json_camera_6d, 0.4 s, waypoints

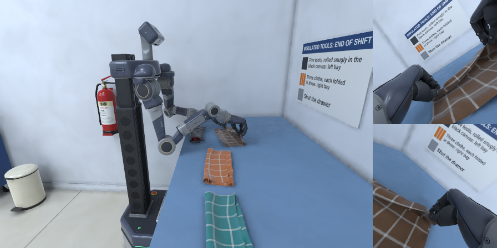R 309 48 1121, 36 85 39, 91 -41 5, 0, tips 15 38 125, 21 50 126, 3 47 126, -13 47 122, -27 49 109. L 258 4 1340, 69 72 11, -72 65 25, 0, tips 15 -39 125, 21 -51 126, 4 -50 126, -13 -47 122, -27 -49 109. Base. Camera 1282, -4 -95 -30
{"right": {"position": [0.309, 0.048, 1.121], "rotation": [-0.198, -0.339, 0.920, 0.912, -0.409, 0.046], "gripper": 0.000, "thumb": [0.015, 0.038, 0.125], "index": [0.021, 0.050, 0.126], "middle": [0.003, 0.047, 0.126], "ring": [-0.013, 0.047, 0.122], "little": [-0.027, 0.049, 0.109]}, "left": {"position": [0.258, 0.004, 1.340], "rotation": [-0.111, 0.250, -0.962, -0.715, 0.652, 0.252], "gripper": 0.000, "thumb": [0.015, -0.039, 0.125], "index": [0.021, -0.051, 0.126], "middle": [0.004, -0.050, 0.126], "ring": [-0.013, -0.047, 0.122], "little": [-0.027, -0.049, 0.109]}, "base": [0.000, 0.000, 0.000]}

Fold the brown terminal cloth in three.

{"right": {"position": [0.281, 0.055, 1.122], "rotation": [-0.126, -0.343, 0.931, 0.851, -0.519, -0.076], "gripper": 0.000, "thumb": [0.017, 0.056, 0.119], "index": [0.020, 0.040, 0.122], "middle": [0.004, 0.043, 0.123], "ring": [-0.013, 0.047, 0.122], "little": [-0.027, 0.049, 0.109]}, "left": {"position": [0.254, 0.003, 1.342], "rotation": [-0.080, 0.250, -0.965, -0.718, 0.658, 0.229], "gripper": 0.000, "thumb": [0.016, -0.056, 0.120], "index": [0.020, -0.042, 0.123], "middle": [0.004, -0.045, 0.124], "ring": [-0.013, -0.047, 0.122], "little": [-0.027, -0.049, 0.109]}, "base": [0.000, 0.000, 0.000]}
